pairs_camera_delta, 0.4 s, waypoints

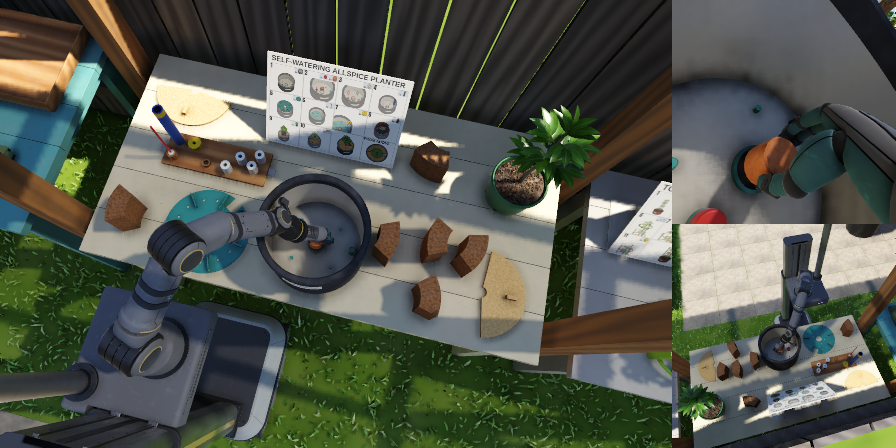R -57 43 1369, -6 28 96, 100 8 4, 38, tips 13 13 104, 18 64 105, 4 65 105. Base. Camera 1395, 0 -28 -96

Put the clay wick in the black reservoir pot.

position x=-1 y=+1 z=+4 rotation rx=+0.1 ry=-0.4 rz=+0.1 grip=-14 thumb thumb_x=+1 thumb_y=+17 thumb_z=-3 index index_x=-1 index_y=-11 index_z=-2 middle middle_x=+0 middle_y=-6 middle_z=-1 | base forward=+0 left=+0 turn_left=+0.0
